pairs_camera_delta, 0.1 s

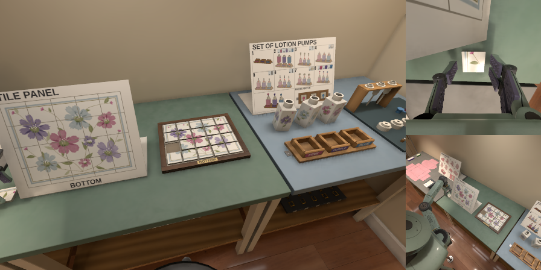R -579 153 532, 0 74 67, 26 65 -71, 62. Base. Camera 512, 0 -74 -68

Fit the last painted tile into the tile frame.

position x=+0 y=+10 z=+9 rotation rx=+0.1 ry=+0.0 rz=+0.1 | base forward=+0 left=+0 turn_left=+0.0
